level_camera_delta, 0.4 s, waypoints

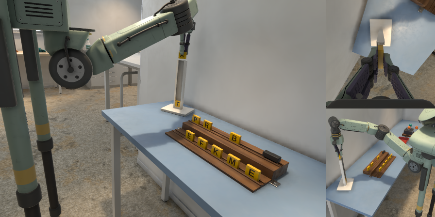R 102 46 1069, 0 100 0, -52 0 -85, 9. Base. Camera 1127, 2 32 95, 100 -6 0

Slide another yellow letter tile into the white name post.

R501523501500500500491 B500500500
